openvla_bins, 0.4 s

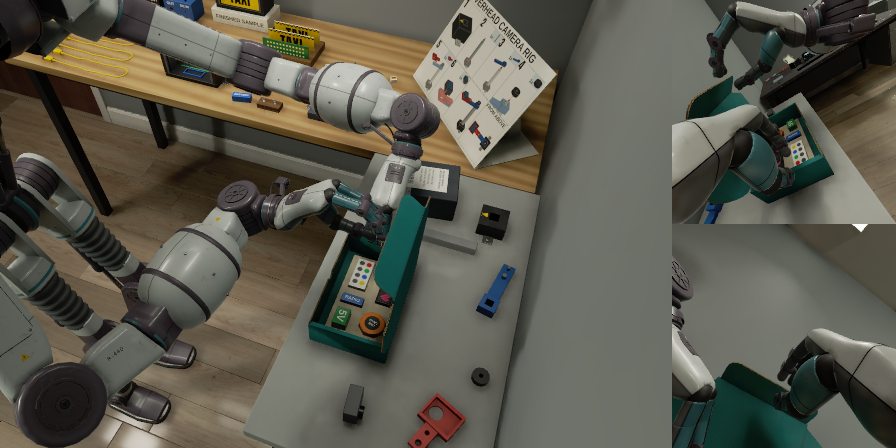R 64 6 966, 88 48 7, 33 -48 -81, 21, tips 22 38 153, 30 78 154, 6 80 154. L 91 13 1162, -9 75 65, 27 -61 74, 20, tips 21 -38 153, 30 -79 155, 5 -78 155. Base. Camera 1008, 0 -63 -78

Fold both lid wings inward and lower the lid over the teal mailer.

98 133 102 166 91 137 45 128 128 128 128 128 128 128 128 128 130 105 110 124 77 105 43 128 128 128 128 128 128 128 128 128 128 128 128
